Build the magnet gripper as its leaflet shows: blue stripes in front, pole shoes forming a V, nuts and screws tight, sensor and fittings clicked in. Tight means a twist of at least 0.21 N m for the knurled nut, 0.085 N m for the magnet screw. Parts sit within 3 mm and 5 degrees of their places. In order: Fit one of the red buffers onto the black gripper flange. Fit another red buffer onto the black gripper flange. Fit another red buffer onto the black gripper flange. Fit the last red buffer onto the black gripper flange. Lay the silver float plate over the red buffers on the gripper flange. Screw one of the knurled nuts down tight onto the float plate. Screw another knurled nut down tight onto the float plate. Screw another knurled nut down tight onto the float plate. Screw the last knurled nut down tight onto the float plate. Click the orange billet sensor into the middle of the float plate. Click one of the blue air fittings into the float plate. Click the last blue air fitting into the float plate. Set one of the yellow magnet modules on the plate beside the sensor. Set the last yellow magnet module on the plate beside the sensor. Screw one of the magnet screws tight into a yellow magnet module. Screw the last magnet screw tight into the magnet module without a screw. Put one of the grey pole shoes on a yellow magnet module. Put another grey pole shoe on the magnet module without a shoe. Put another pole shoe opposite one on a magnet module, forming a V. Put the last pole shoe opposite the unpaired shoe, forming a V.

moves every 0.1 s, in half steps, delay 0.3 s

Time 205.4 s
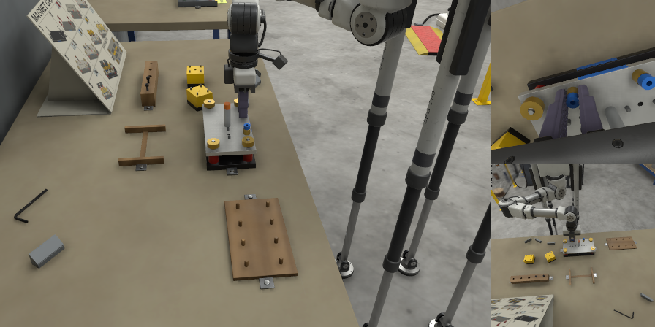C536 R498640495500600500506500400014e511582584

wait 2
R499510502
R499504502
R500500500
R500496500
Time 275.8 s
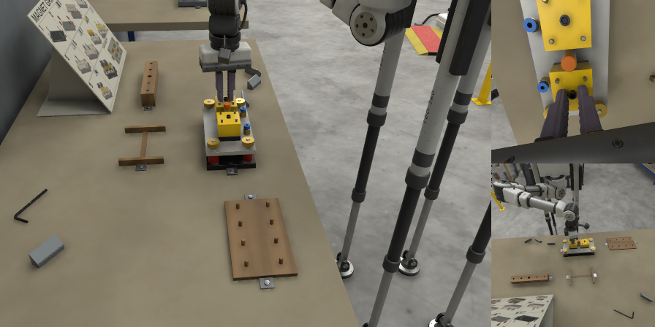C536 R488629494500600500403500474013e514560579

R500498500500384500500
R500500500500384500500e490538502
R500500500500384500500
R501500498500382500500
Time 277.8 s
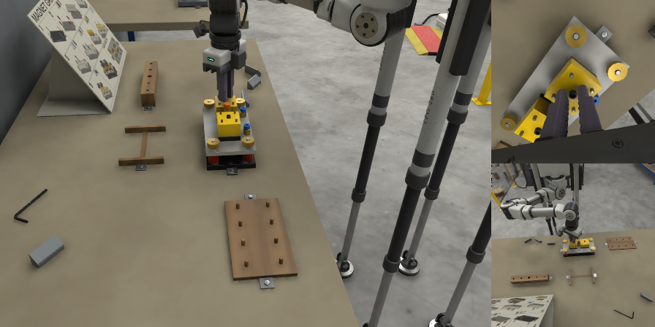C536 R488628494500600500544500590013e508583580

R500498500500384500500
R500500500500392500500
R500500500500428500500
hold
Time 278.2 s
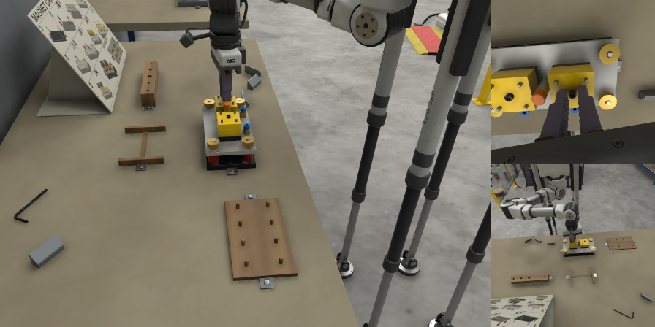C536 R488628494500600500475500597013e509582580

R500500500
R500500500500500500487
hold
R500500500
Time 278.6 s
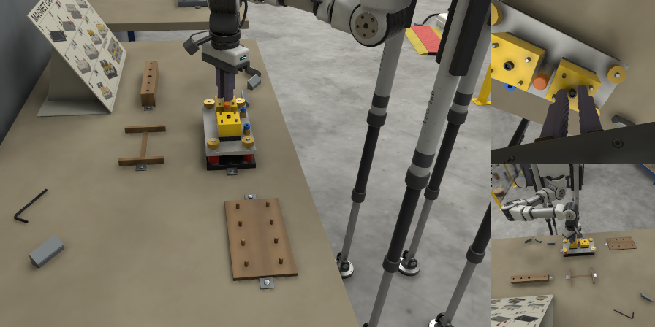C536 R488628494500600500430500572013e508585580

hold
hold
hold
R499500502502508501500
R499500502502546501500
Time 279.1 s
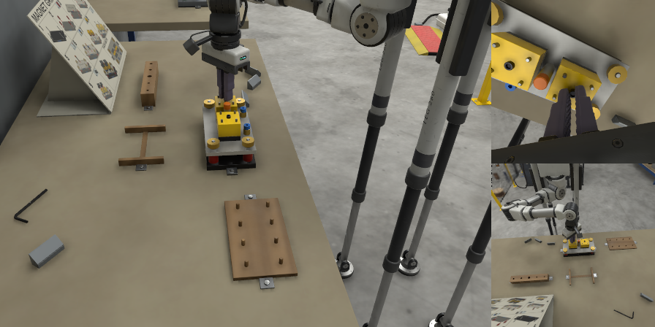C536 R488628494500600500430500571008e508585580

R499500502500588500500
R499502502500612500500
R499502502500618500500
R499502502500620500500
R499502502500620500500
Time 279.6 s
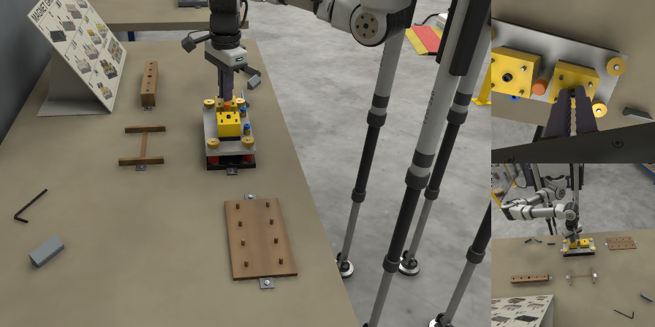C536 R488628494500600500453500588008e508583580

R499502502500620500500
R499502502500618500500
R499502502501618498500
R499502502501620498500
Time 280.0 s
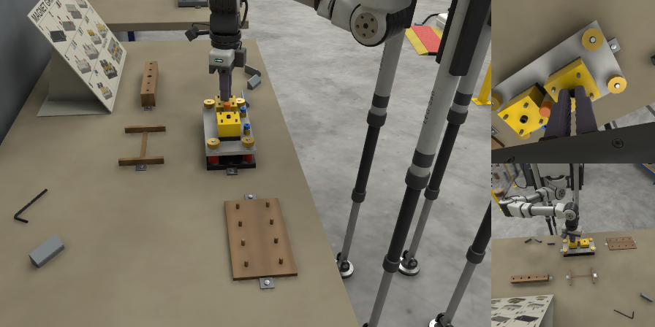C536 R488628494500600500532500595008e509578581

R499502502500620500500
R499502502502620501500
R499502502500618500500
R499502502500618500500
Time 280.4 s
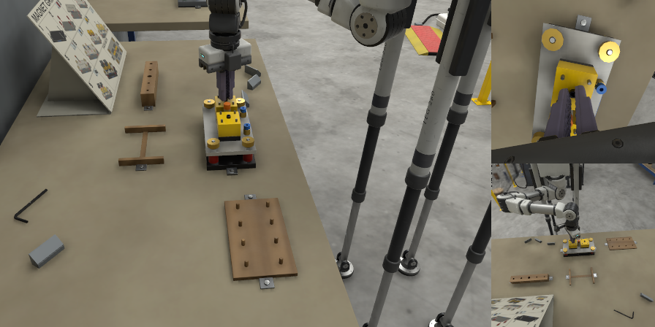C536 R488628494500600500591500542007e511572581

R499502502500620500500
R499502502501620498500e508466493
R499502502501620498500e500496497
R499502502501618498500e498502499
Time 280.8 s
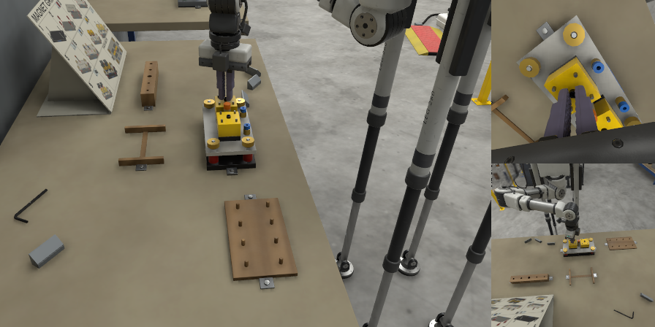C536 R488628494500600500593500463007e513565580

R499502502502618501500e500498497
R499502502502618501500e499504502
R499502502500618500500
R500502500500618500500e498502499
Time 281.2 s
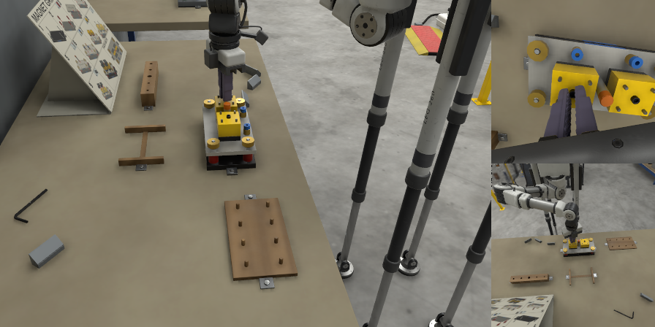C536 R488628494500600500536500407007e513562580

R500502500500618500500e499504502
R500502500500618500500
R500502500500618500500
R499502502500610500510e511466493
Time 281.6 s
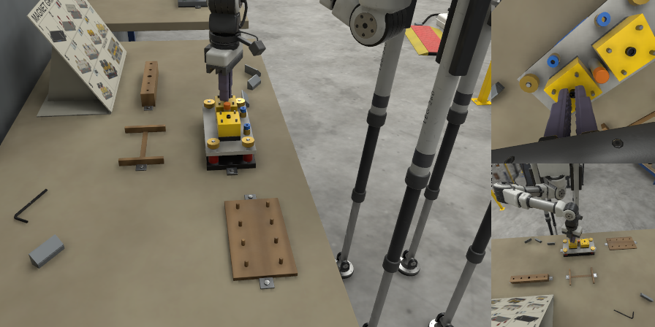C536 R488628494500600500466500406007e514562580

R499502502500572500506
R499502502500530500500
R500502500
hold
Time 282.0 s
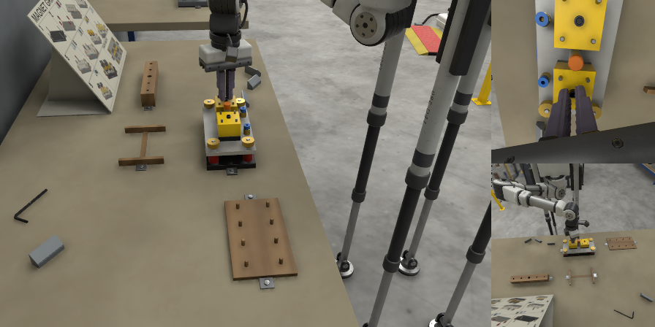C536 R488628494500600500405500468007e515557579

hold
hold
hold
R500500500500456500500
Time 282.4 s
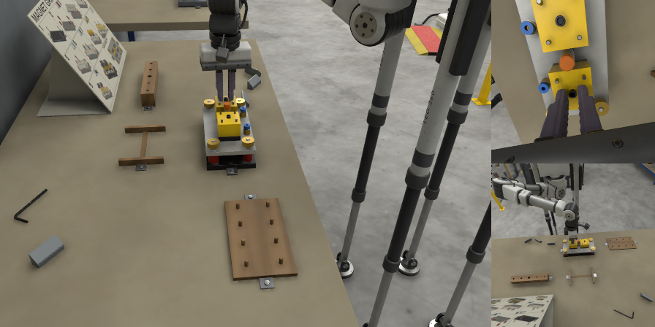C536 R488629494500600500402500482013e515557579

R500500500500412500500
R500500500500386500500
R500500500500384500500
R500500500500382500500e488542506
R500500500500384500500
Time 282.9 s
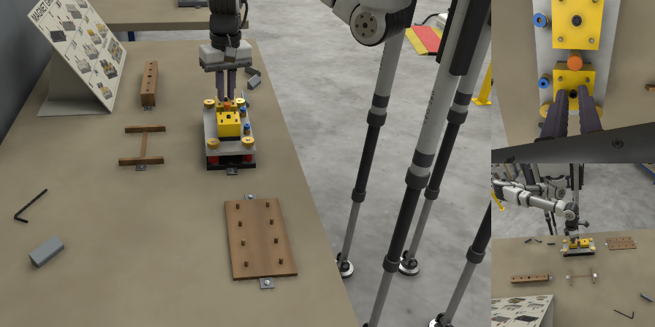C536 R488629494500600500411500455013e514559579

R500500500500384500500
R500500500502384501500
R500500500502384501500
R500500500500384500500
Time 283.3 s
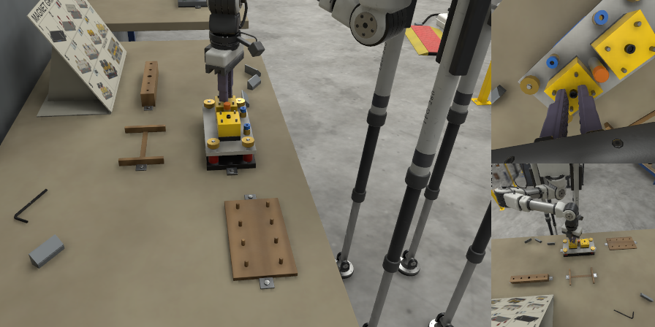C536 R488629494500600500471500404013e512567581

R500500500500384500500
R500500500500384500500e491536498
R500500500500384500500
R500502500500384500500
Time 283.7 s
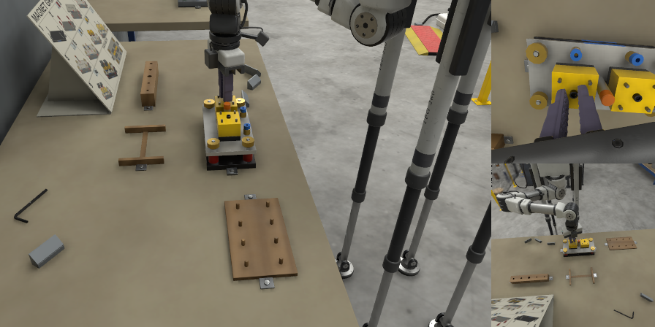C536 R488629494500600501549501413013e510573581

R500500500500384500500
R500500500500382500500
R500500500500384500500
R500502500500384500500
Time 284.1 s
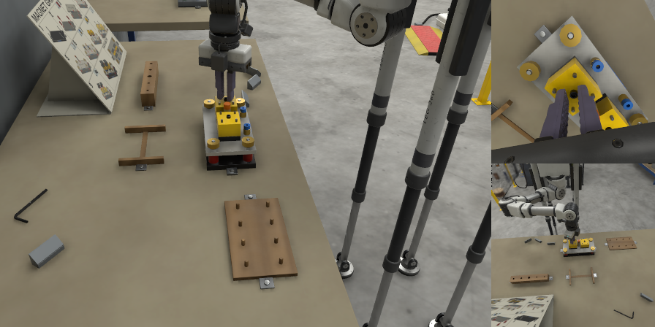C536 R488629494500600500597500475013e509579581

R500500500500384500500e502494501
R500500500500384500500e503486503
R500500500500384500500
R500500500500384500500
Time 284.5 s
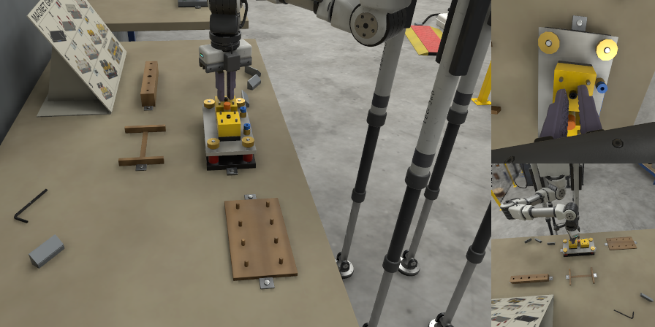C536 R488629494500600500585500552013e508583580

R500500500500384500500e500502500
R500500500500384500500e503486503
R500500500500384500500
R500500500500390500500
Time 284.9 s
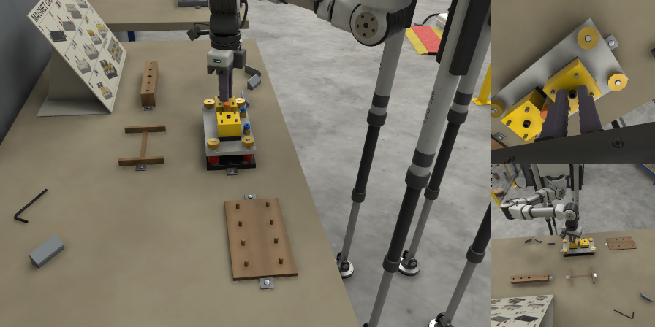C536 R488629494500600500521500598013e508583580

R500500500500428500500
R500500500500470500500
hold
R500500500500500500486
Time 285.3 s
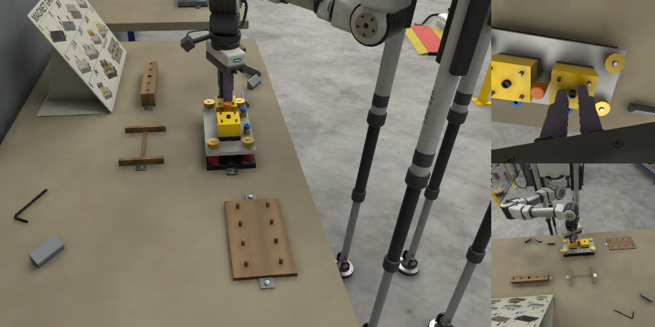C536 R488629494500600500445500584013e508583580

hold
hold
hold
hold
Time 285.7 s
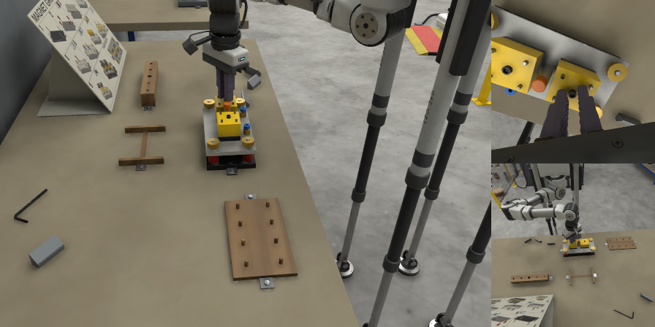C536 R488629494500600500435500576013e508584580

hold
R499500502502508501500
R499500502502544501500
R499500502500586500500
R499500502500612500500
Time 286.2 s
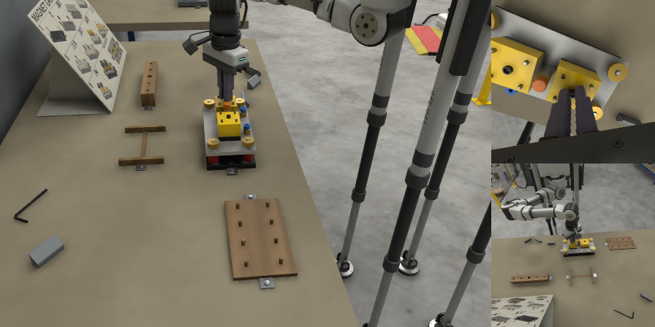C536 R488629494500600500435500576008e508584580

R499500502500618500500
R499500502500618500500
R499500502500618500500
R499500502500618500500
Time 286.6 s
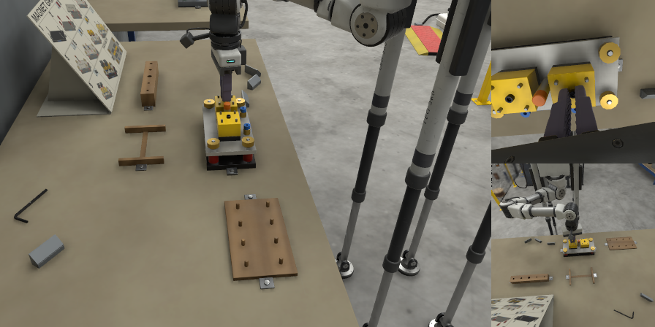C536 R488629494500600500487500599008e509581581

R499500502501618498500
R499500502501618498500
R499500502500618500500
R499500502502618501500
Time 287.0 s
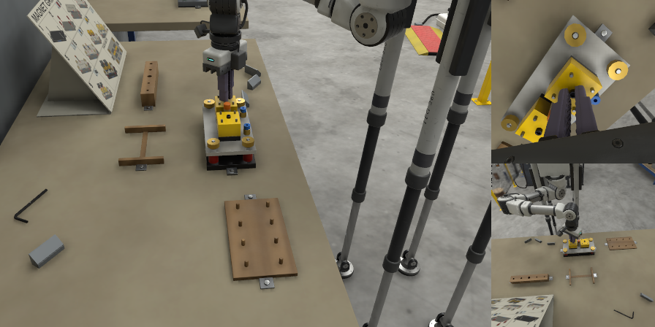C536 R488629494500600500563500578008e510575581

R499500502502618501500
R499500502503618500500
R499502502500618500500
R499502502500618500500
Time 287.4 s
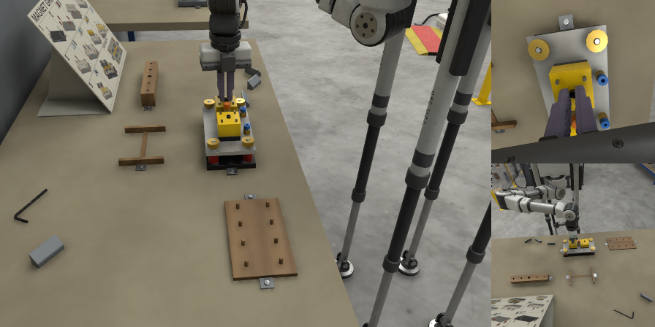C536 R488629494500600500600500509008e511569581

R500502503500618500500e504488498
R500502503501620498500e498504499
R500502503501618498500
R500502503500618500500e498506499
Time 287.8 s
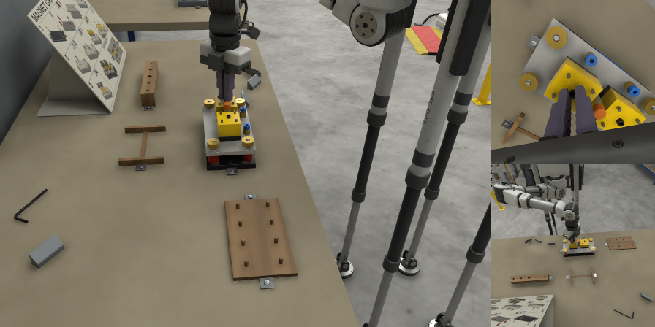C536 R488629494500600500575500434008e513562580

R499502502502618501500e498502499
R500502500501618498500e498498499
R500502500501618498500e497502497
R500502500500618500500
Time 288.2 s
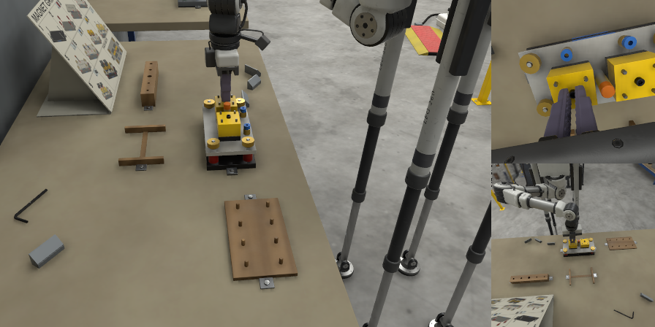C536 R488629494500600500514500401008e514561580

R499502502500616500500e500504503
R500502500500616500500e499506502
R500502500500610500510
R500502500500572500506
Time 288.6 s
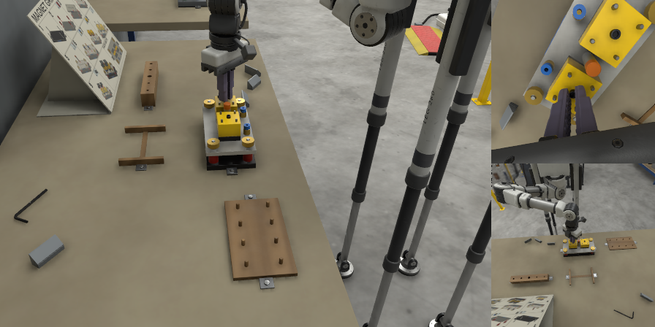C536 R488629494500600500430500429008e513561580

R500502500500530500500
hold
hold
R500500500
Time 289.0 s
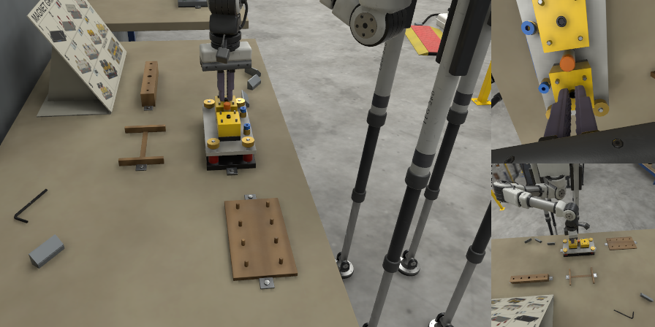C536 R488629494500600500402500482008e514560579

hold
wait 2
R500500500500456500500e493520502
R500500500500410500500
R500500500500386500500
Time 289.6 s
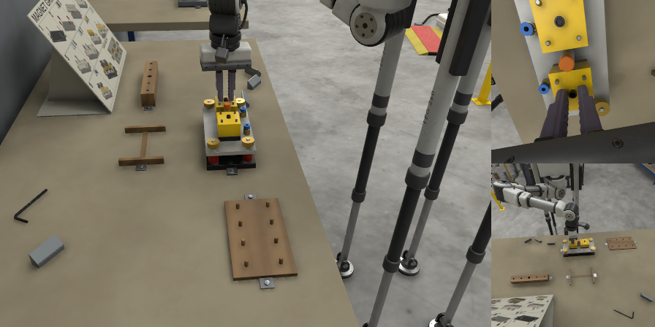C536 R488629494500600500401500483014e514560579

R500500500500384500500
R500500500500384500500
R500500500500384500500e490538502
R500500500500384500500
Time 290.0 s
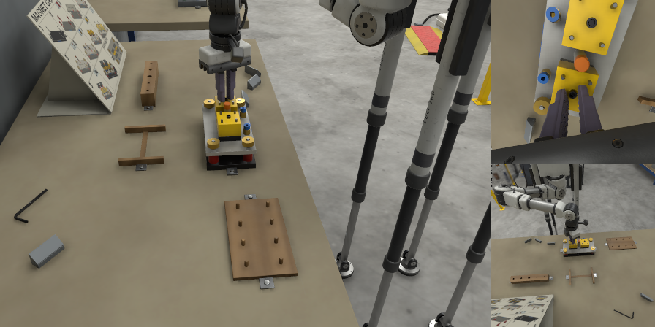C536 R488629494500600500421500439014e513565580

R500502500500384500500
R500500500500384500500
R500500500499384502500
R500500500499384502500
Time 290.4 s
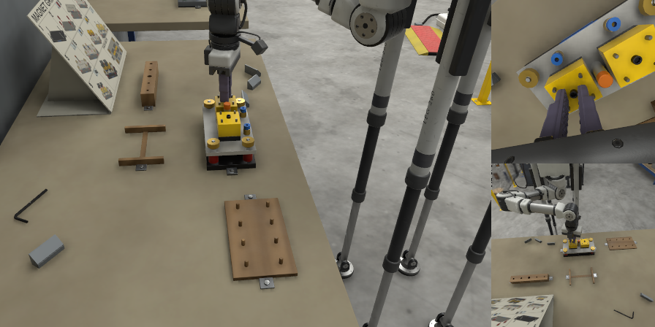C536 R488629494500600500489500401014e511572581

R500500500500384500500
R500500500502382501500
R500500500500382500500
R500500500500384500500e494530498
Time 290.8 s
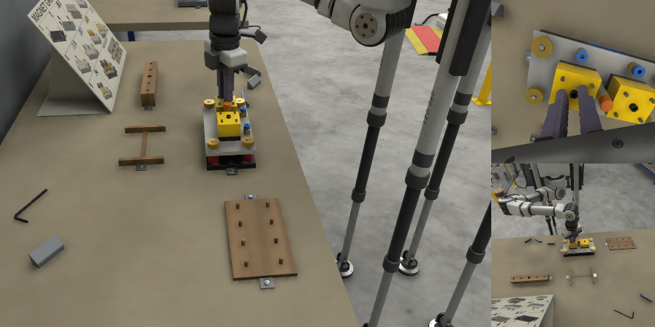C536 R488629494500600500564500423014e510577581

R500500500500384500500
R500500500500384500500e498506499
R500500500500384500500e503484503
R500500500500384500500
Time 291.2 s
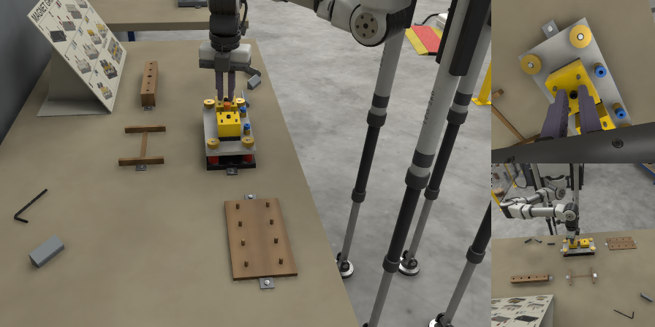C536 R488629494500600500599500484014e509582581

R500500500500384500500
R500502500500384500500
R500500500500384500500e502492501
R500500500500384500500e503484503
